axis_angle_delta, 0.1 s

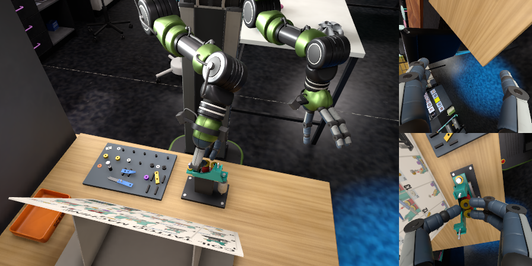R 542 101 999, 4 -1 -100, -96 28 -4, 12, tips 0 -15 130, 12 14 131, -12 14 130. L 413 404 1008, 61 33 -72, -63 -34 -69, 126, tips 0 75 145, 12 -74 147, -12 -74 147. Base. Camera 952 165 1533, -68 -13 -72, -20 98 1

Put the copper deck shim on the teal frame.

right position: 0.0 -0.1 0.6; gripper: 1.3; thumb: 0.0 0.0 0.0; index: 0.0 0.0 0.0; middle: 0.0 0.0 0.0
left position: 0.0 0.0 0.0; index: 0.0 0.0 0.0; middle: 0.0 0.0 0.0
base: 0.0 0.0 0.0
